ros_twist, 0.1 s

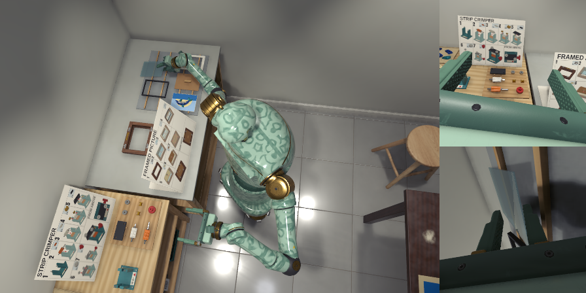R 118 -804 38, 59 -60 -53, -37 38 -85, 30. L 494 137 396, 67 -72 -19, -74 -65 -14, 110. Base. Camera 384 374 1659, -14 -31 -94, -81 59 -7

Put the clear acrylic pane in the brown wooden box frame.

right_twist: {linear: {x: 0.010, y: 0.000, z: 0.024}, angular: {x: -0.06, y: -0.11, z: 0.00}}
right_gripper: {position: 0.021}
left_twist: {linear: {x: 0.000, y: 0.000, z: 0.000}, angular: {x: 0.00, y: 0.00, z: 0.00}}
left_gripper: {position: 0.110}
cmd_vel: {linear: {x: 0.000, y: 0.000}, angular: {z: 0.00}}
